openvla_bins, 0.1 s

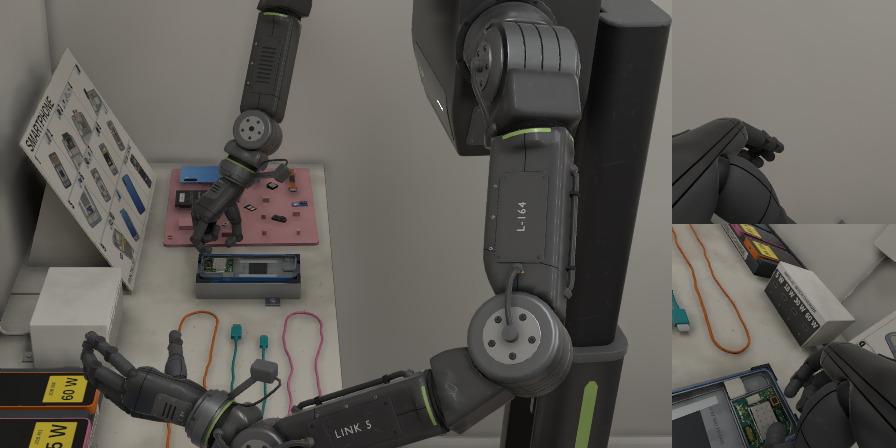R -190 44 1817, 4 92 39, -80 26 -54, 15, tips 14 20 91, 14 58 92, 5 37 63, -9 34 55, -18 32 50. L -226 130 1255, -42 -59 69, 85 0 52, 81, tips 13 10 103, 18 -89 104, 3 -89 105, -11 -90 102, -24 -88 86. Base. Camera 971, 3 -88 -48

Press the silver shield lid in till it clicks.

128 128 128 126 139 134 47 128 128 128 128 128 128 128 128 128 128 128 128 128 128 128 128 128 128 128 128 128 255 128 128 128 128 128 128 128 128 128 128 128 128 128 128 128 128 128 128
